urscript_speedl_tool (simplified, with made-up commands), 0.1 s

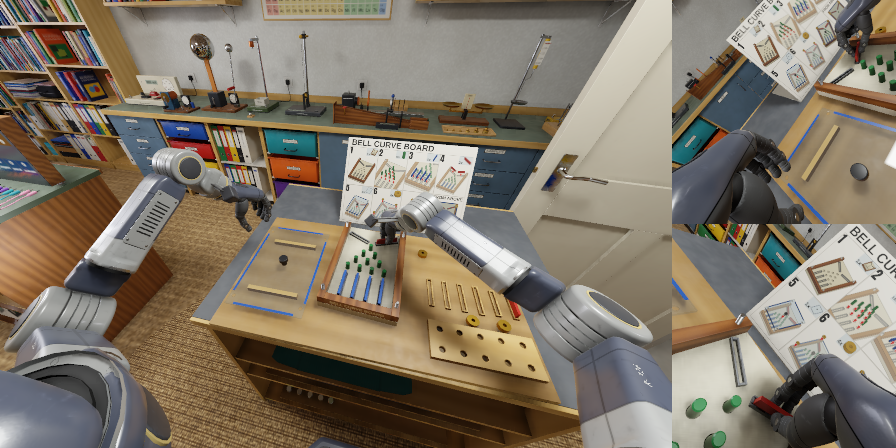R 159 508 521, 2 100 6, -12 -6 99, 1, tips 15 38 124, 24 53 126, 6 54 125, -10 43 56, -22 42 51. L -218 412 489, 0 100 0, -60 0 -80, 39, tips 15 -20 124, 21 -74 125, 4 -74 125, -12 -74 122, -28 -76 109. Base. Camera 563, 0 65 76, 100 0 0

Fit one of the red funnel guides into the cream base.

right: speedl(in_tool([0.000, 0.000, 0.000, 0.00, 0.00, 0.00]), a=5)
right: rq_move(255)
right: set_thumb([-0.003, -0.077, 0.040])
right: set_index([0.019, 0.041, 0.021])
right: set_middle([0.005, 0.033, 0.017])
right: set_ring([0.000, 0.000, 0.000])
right: set_little([0.000, 0.000, 0.000])
left: speedl(in_tool([0.000, 0.000, 0.000, 0.00, 0.00, 0.00]), a=5)
left: rq_move(150)
left: set_thumb([0.000, 0.000, 0.000])
left: set_index([0.000, 0.000, 0.000])
left: set_middle([0.000, 0.000, 0.000])
left: set_ring([0.000, 0.000, 0.000])
left: set_little([0.000, 0.000, 0.000])
set_base([0.000, 0.000, 0.00])
